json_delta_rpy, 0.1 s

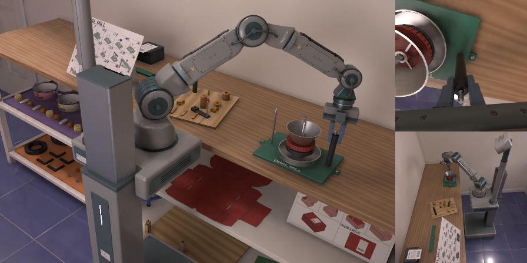R 422 -507 131, -17 -6 -98, 33 -94 0, 21. Base. Camera -875 -844 929, 69 49 -53, 60 -80 4

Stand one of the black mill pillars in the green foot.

{"arm": {"position": {"x": 0.5, "y": 0.6, "z": -2.2}, "grip": 0.00}}
